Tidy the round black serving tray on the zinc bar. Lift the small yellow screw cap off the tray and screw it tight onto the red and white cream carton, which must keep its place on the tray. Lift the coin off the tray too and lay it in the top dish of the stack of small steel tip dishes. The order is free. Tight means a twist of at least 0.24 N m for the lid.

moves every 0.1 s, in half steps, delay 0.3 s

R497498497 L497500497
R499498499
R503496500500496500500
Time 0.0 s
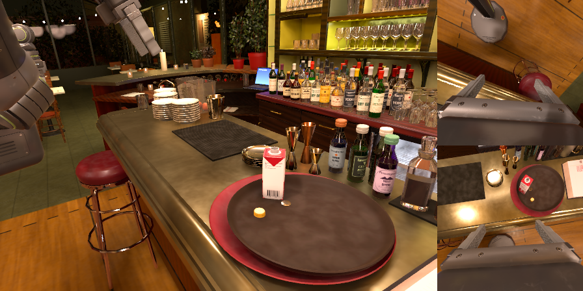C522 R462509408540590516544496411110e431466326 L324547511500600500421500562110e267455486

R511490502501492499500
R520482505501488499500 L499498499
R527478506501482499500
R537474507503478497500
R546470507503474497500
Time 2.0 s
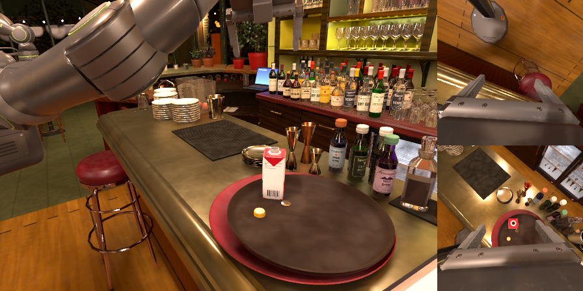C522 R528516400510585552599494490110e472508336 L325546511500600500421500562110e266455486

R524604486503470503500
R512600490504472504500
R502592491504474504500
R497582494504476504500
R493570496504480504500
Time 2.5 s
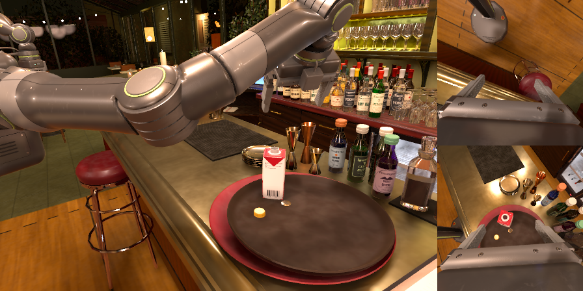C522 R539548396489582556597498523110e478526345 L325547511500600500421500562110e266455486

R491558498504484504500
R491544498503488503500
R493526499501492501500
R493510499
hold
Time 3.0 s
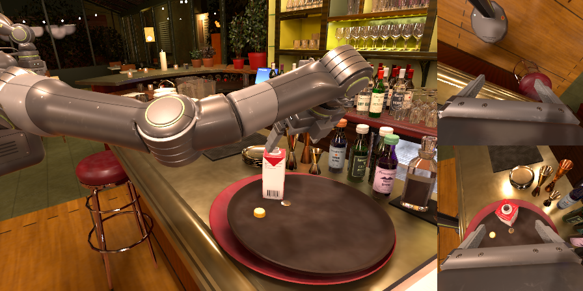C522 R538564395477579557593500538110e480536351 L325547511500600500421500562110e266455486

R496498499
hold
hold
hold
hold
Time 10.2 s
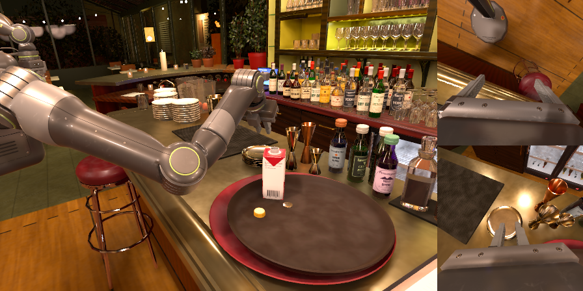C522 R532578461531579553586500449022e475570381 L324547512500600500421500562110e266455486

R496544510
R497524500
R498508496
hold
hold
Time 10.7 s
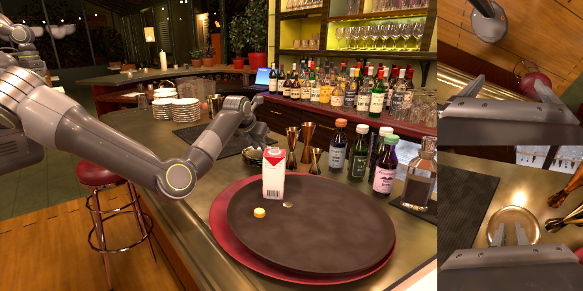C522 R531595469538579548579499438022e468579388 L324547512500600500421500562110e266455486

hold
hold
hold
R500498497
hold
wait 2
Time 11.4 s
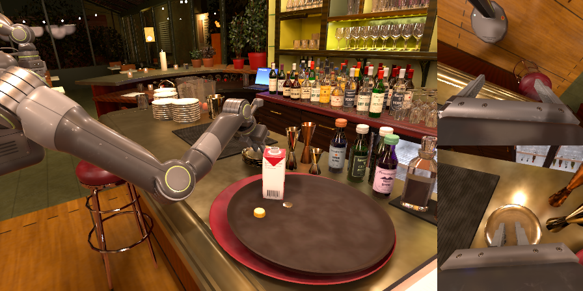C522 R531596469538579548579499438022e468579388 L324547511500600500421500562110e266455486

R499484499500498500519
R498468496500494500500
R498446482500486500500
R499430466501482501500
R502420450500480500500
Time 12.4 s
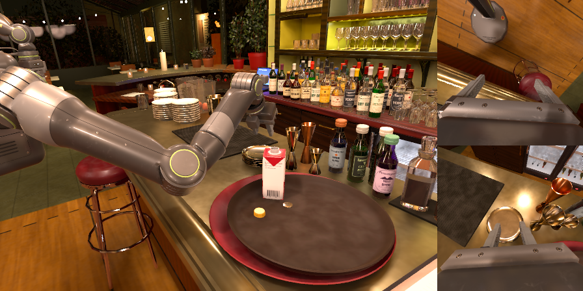C522 R533573455527579555590499457041e478562372 L324547511500600500421500562110e266455486

R508472403501476501500
R509476402500476500500
R509478402500478500500
R508476403500478500500
R506476405500476500500
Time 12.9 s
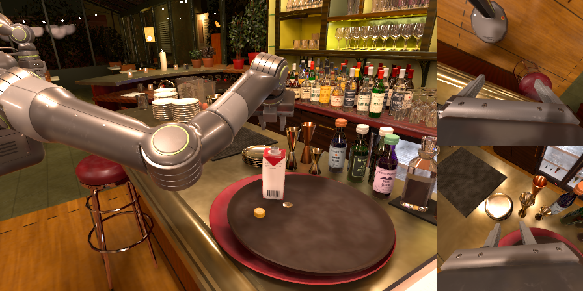C522 R536563429513579560598500479041e478543349 L325546511500600500421500562110e266455486

R505478404500476500500
R505490404500474500500
R505508409500472500500
R502544431500472500500
R497578456500476500500
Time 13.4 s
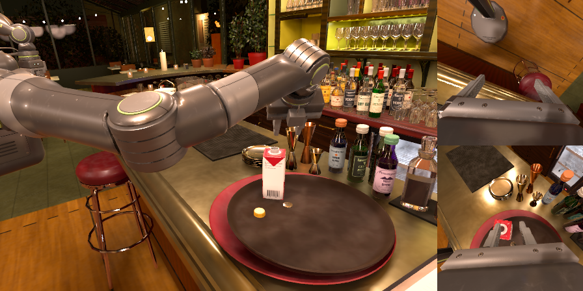C522 R539558402500579562600500501041e474529337 L324547511500600500421500562110e266455486

R494596483497480500500
R492598503497484500500
R490592510499486499500
R490582507499488499500
R492558503500492500500
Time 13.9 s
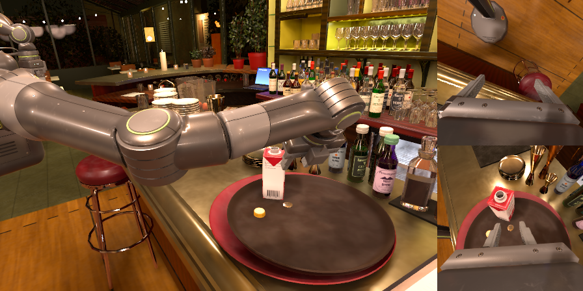C522 R539578392486579560598500522041e475541342 L325547511500600500421500562110e266455486

R493534502500496500500
R494516500
R496506502
hold
hold
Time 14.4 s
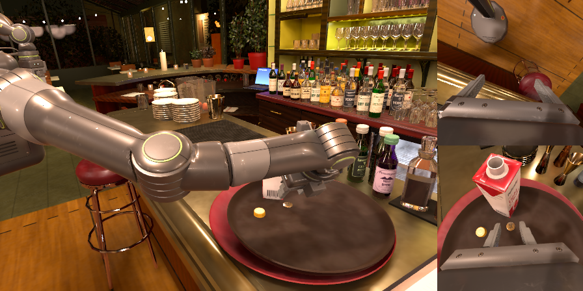C522 R538593393482579559596500529041e476549347 L325547511500600500421500562110e266455486

hold
hold
hold
R494496497
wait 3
R493506507500498500493
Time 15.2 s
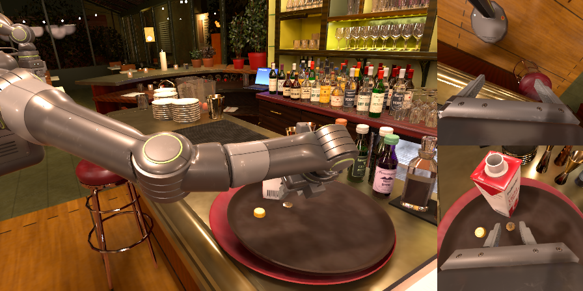C522 R538593393482579559596500528041e476549347 L325547511500600500421500562110e266455486

R492518514
R492528517
R491530516501500499500
R492522509
R494512503
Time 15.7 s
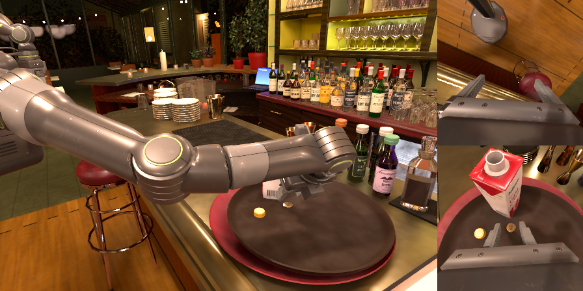C522 R538597396482579559596500529041e476552349 L325547511500600500421500562110e266455486

R496504502
hold
R496500499
hold
hold
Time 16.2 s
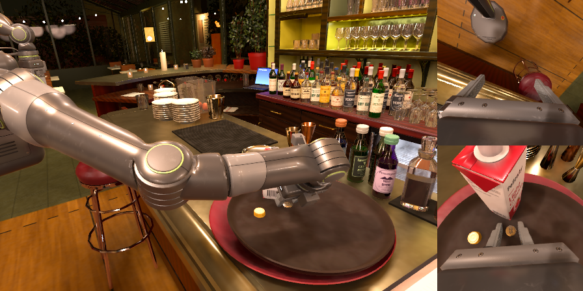C522 R537601397482579559596500529033e475554350 L324546511500600500421500562110e266455486

R496500499500500500488
hold
hold
hold
hold
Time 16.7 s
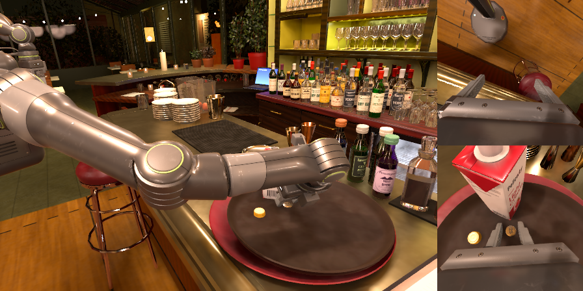C522 R537601397482578559596500530024e475554350 L324547511500600500421500562110e266455486

hold
R497490497
R498476496
R500454492
R498438490
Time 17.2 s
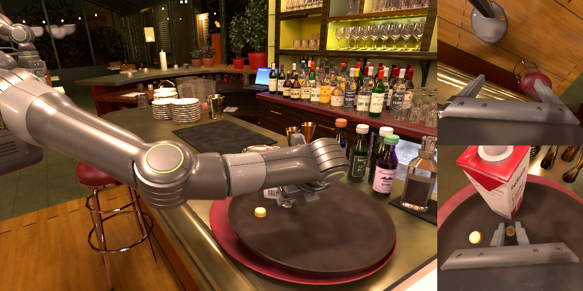C522 R537600397482579559596500529023e475554349 L325547511500600500421500562110e266455486

R497444492
R495460493
R497478497
hold
hold
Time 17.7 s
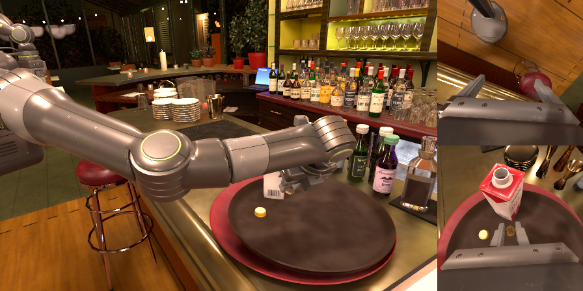C522 R537588395482579559596500529023e476547346 L324547511500600500421500562110e266455486

hold
R494484497500502500500
R496466496500506500500
R500442492500510500500
R501420490500512500500
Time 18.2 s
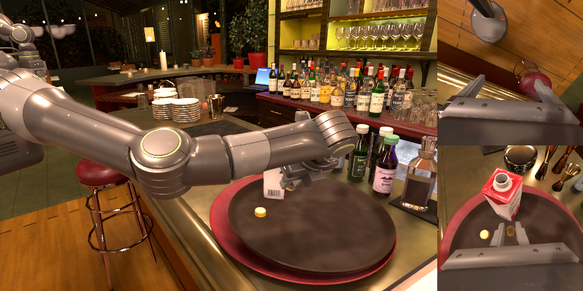C522 R538585395483579559596500528023e476546346 L325547511500600500421500562110e266455486

R500406494500516500500
R499402504500520500500
R496418531500524500500
R494442560501528499500
R491474584501530499500
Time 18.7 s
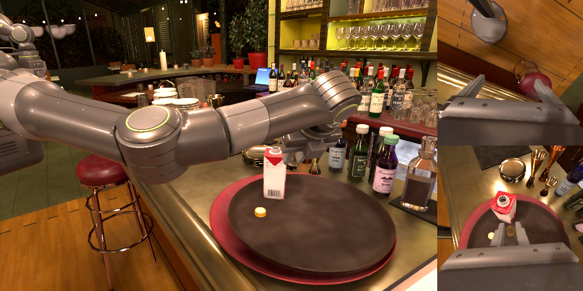C522 R539565394490579561599500515023e475533339 L325547511500600500421500562110e266455486

R487502594500528500500
R485516598500526500500
R487520597501526499500
R487520597503526500500
R485520595501524501500
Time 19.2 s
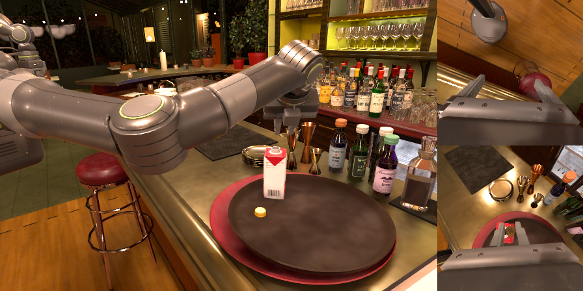C522 R537560416507579561599500489023e476535341 L324547511500600500421500562110e266455486

R485520595500524500500
R485522595500524500500
R485530593500526500500
R486542585500526497500
R487556576500526497500
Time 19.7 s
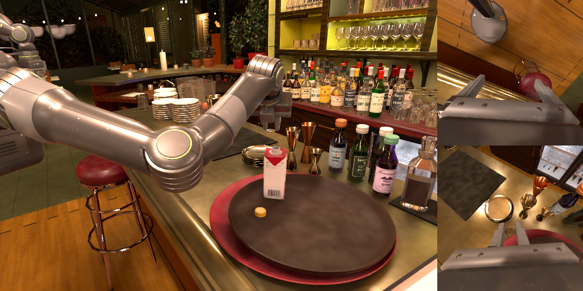C522 R534567443520579558594500466023e479553360 L325547511500600500421500562110e266455486

R491566565500526500500
R494572557500524500500
R493576548500522500500
R494566530500516500500
R496552513
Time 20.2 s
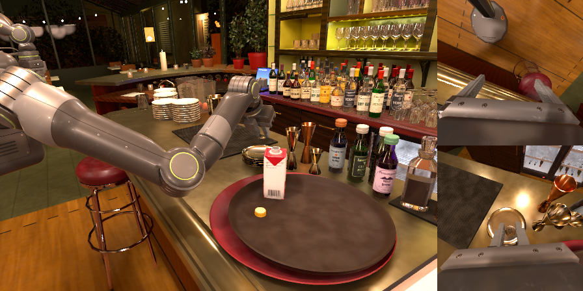C522 R532585465535579551582500443023e473572383 L324547511500600500421500562110e266455486

R499532501
R497516497
hold
R499500499
hold
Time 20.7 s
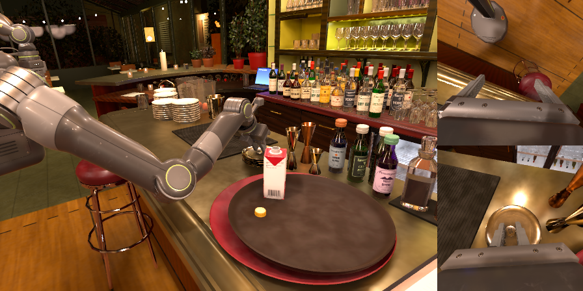C522 R531596469537579549579500439023e468579388 L324547511500600500421500562110e266455486

hold
R497498497500502500500
hold
hold
R499496499
R499496499500500500507
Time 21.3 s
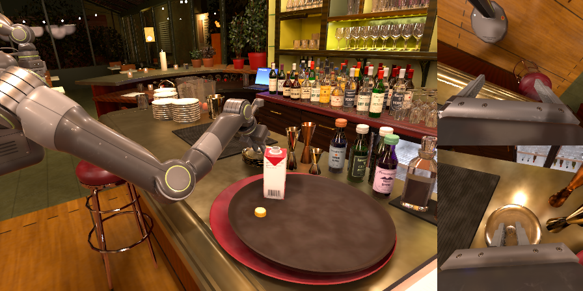C522 R531596468538579548579500438023e468579388 L324547511500600500421500562110e266455486

hold
hold
hold
hold
hold
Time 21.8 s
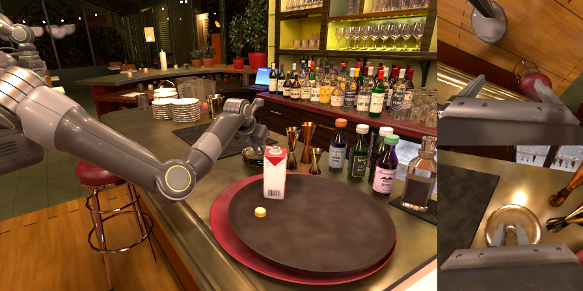C522 R531596469538579548579500438030e468579388 L324547511500600500421500562110e266455486

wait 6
R500494497 L496494499
R500482497e499482504 L496482499e507478501
R499464499e499464504 L496466499e509460502
R496452499e500456506 L496454499e508452500
R496450499e502456504 L496450496e507454495
R499452499e502456504 L497452497e507454495
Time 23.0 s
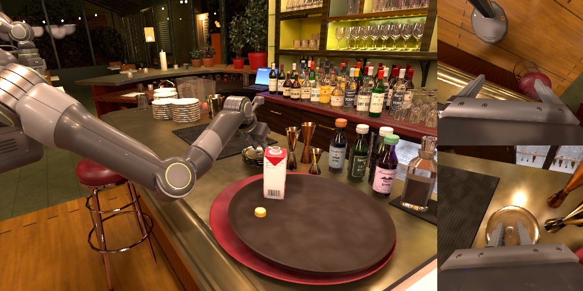C522 R532592468538579548579500438030e468575388 L324542512500600500421500562110e266451486

R499462499e499462504 L497464500e510456504
R499478499e496474504 L497480500e513466509
hold
hold
hold
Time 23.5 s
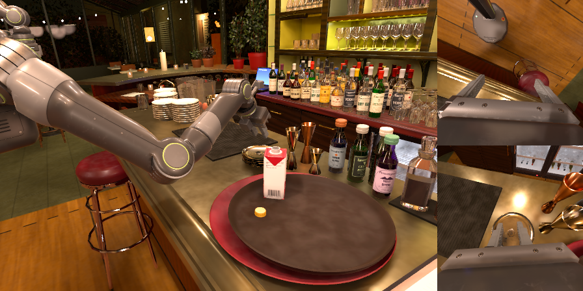C522 R531581468538579548579500438030e468564388 L324532512500600500421500562110e266440486

hold
R497496494499498499518 L496498496
R492498485496488496500
R487498469488476492500
R478498444478460488500
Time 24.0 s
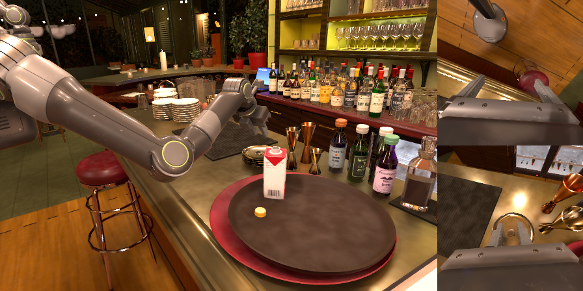C522 R531581468538579548580499440030e468564388 L324532511500600500421500562110e266440486

R470498423470444483500
R465498411464432480500
R464498404461426480500
R464498401461426480500
R465498402461426480500
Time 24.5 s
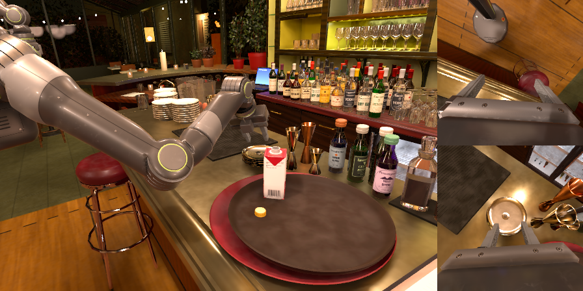C522 R525581452529585544595478480048e470561372 L325532511500600500421500562110e266440486

R465498402461426480500
R465498402462424482500
R465496402468422487500
R464496404474418495500
R471502408477416501500
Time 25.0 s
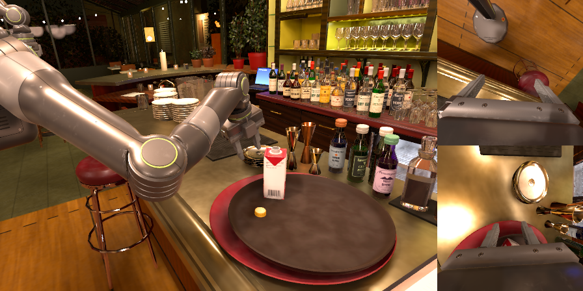C522 R516581425521594527576467556048e470549349 L325532511500600500421500562110e266440486

R482508413477418501500
R498516419477418501500
R513524424477416501500
R527532432477420501500
R537534442480428501500
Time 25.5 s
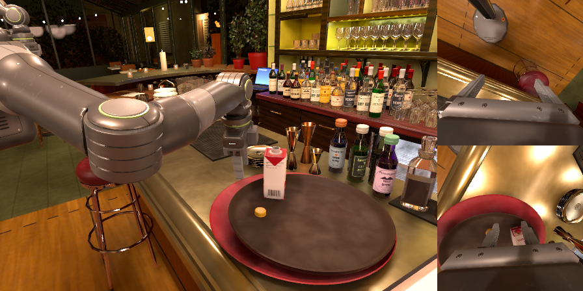C522 R512584399504599514504486599048e468530331 L324532511500600500421500562110e266440486

R530528459486446501500
R516516477490468499500
R507506487494484497500 L493500499
R501500496499492499500
R499498499
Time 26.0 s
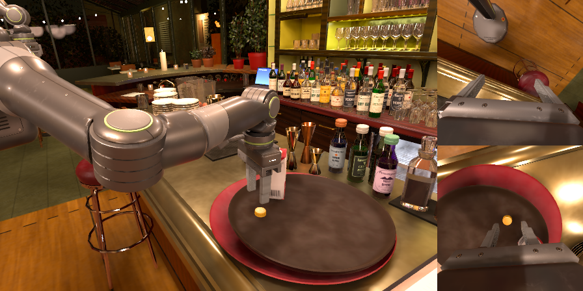C522 R519591387499600501456499590048e468536334 L325532511500600500421500562110e266440486

hold
hold
R497508500499500499495
R497518500
R497530500
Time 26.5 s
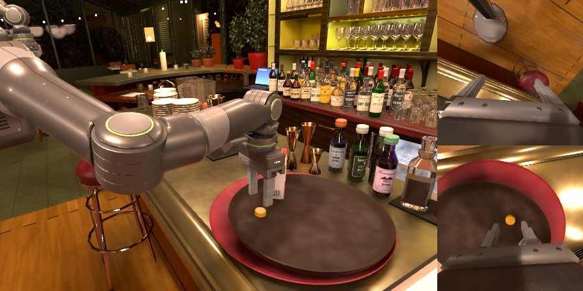C522 R520592387499600500453499588048e468537335 L324532511500600500421500562110e266440486

R496538499
R494534500
R497522500
R497510500
hold
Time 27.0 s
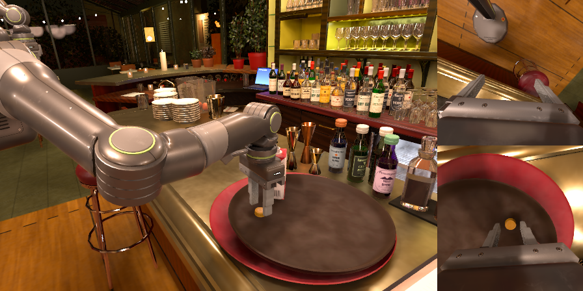C522 R520600387500600500453500588043e466544337 L325532511500600500421500562110e266440486

hold
R497496500500500500493
hold
hold
R496498499500500500493
R496498499500500500493
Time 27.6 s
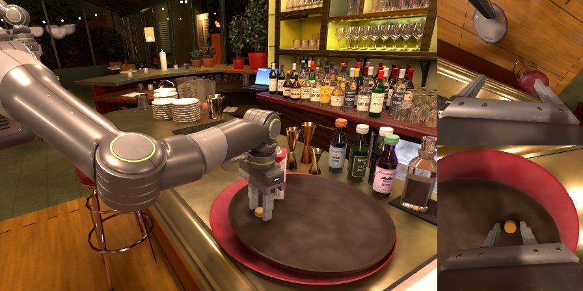C522 R520602387500600500453500588043e466545337 L324532511500600500421500562110e266440486

R496498499500500500493
R497498500500500500495
hold
hold
hold
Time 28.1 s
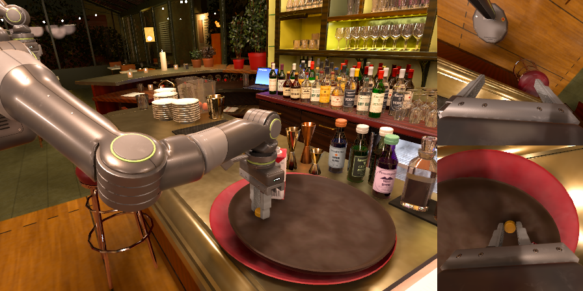C522 R520602387499600500453500588027e466545337 L324532511500600500421500562110e266440486

R496484499
R496466499
R497440497
R497418500
R499402501503502497500
R500396503504506496500
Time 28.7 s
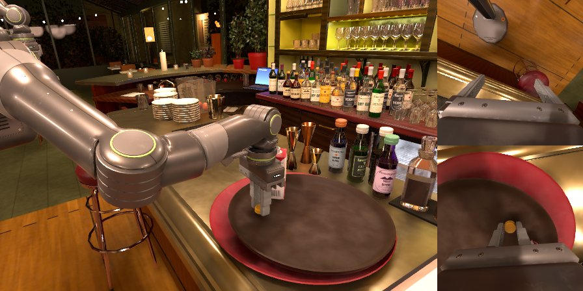C522 R520597387499600500453500588027e467540336 L325532511500600500421500562110e266440486

R502396507507506495500
R506402517507506495500
R518430536503510497500
R533462558500512500500
R540490575497512503500
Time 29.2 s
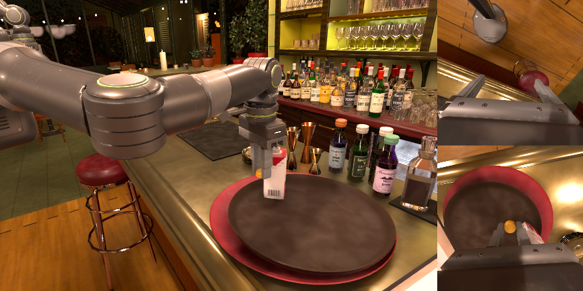C522 R521570388503600503456499590027e471518332 L324532511500600500421500562110e266440486

R540508578496510504500
R526514560496506504500
R510512536494502503500
R499506516
R496502504
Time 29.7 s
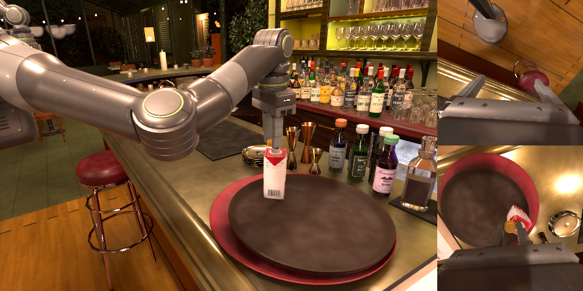C522 R531564405501600502465498594027e480536359 L325532512500600500421500562110e266440486

R497500500500500500500
hold
hold
hold
hold
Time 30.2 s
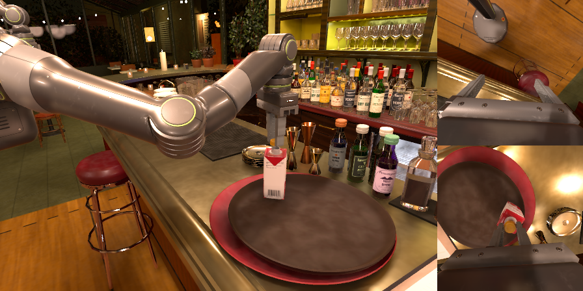C522 R532566408500600500466500594027e480538365 L324532511500600500421500562110e266440486

hold
hold
hold
R497504497
R497510500
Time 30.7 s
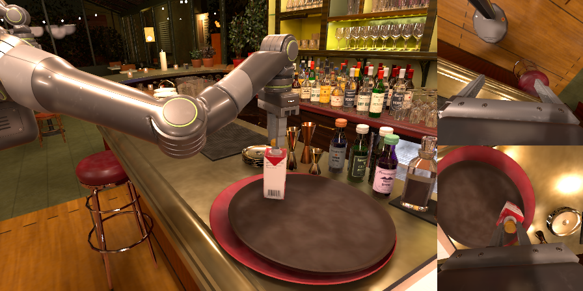C522 R532566409500600500466500594027e480538365 L324532511500600500421500562110e266440486

R497508500
R496504499
R496504499
R496506499
R496506499
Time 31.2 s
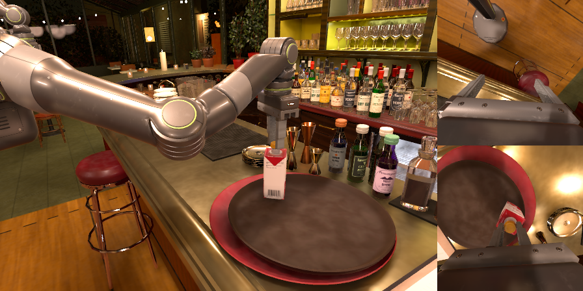C522 R532568409500600500466500594027e480539364 L325532511500600500421500562110e266440486

R496508499
hold
hold
hold
R496500499
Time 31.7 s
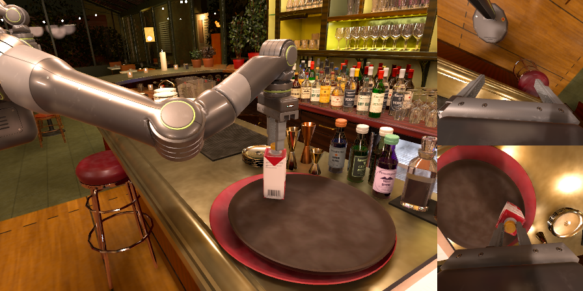C522 R532569409500600500466500594027e480540364 L324532511500600500421500562110e266440486

R494494500
hold
hold
R496500499
R496504499
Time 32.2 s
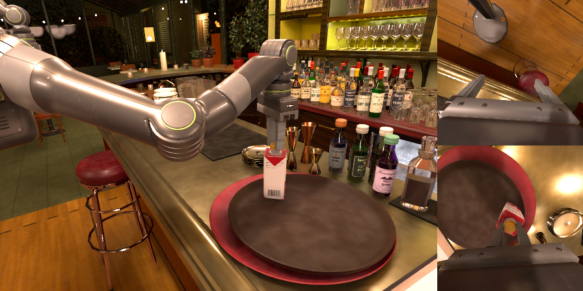C522 R532568409500600500466500594027e480539364 L325532511500600500421500562110e266440486

R496506499
R496504499
R496502499
hold
hold
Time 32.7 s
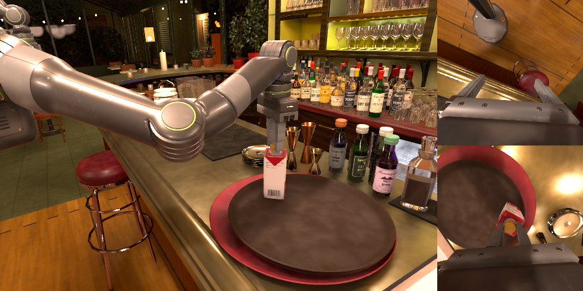C522 R532570409500600500466500594027e480540364 L324532511500600500421500562110e266440486

R499508499500514500494
R501514499500528500500
R501516499500536500500
R501516499500540500500
R501516499499544501500
